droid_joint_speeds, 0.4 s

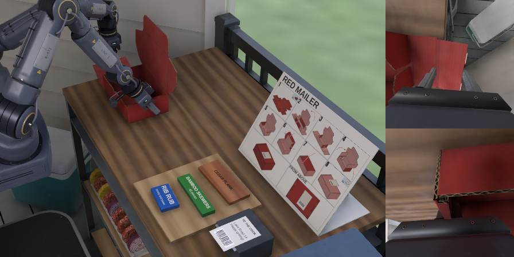R joints -41 56 -37 107 0 -2 19, 554 -101 885, 54 0 -84, 0 100 0, 9. L joints -34 71 -76 87 -122 -66 136, 528 246 901, 0 -7 -100, 0 100 -7, 65. Torso joints 548. Base. Camera -73 -1542 2043, 37 69 -62, 88 -47 1

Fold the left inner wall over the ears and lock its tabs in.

[0.00, 0.00, 0.00, 0.00, 0.00, 0.00, 0.00, 0.92, -0.07, -0.13, 0.00, -0.02, -0.01, -0.17, 0.06, 0.42, 0.000, 0.000, 0.000, 0.000]
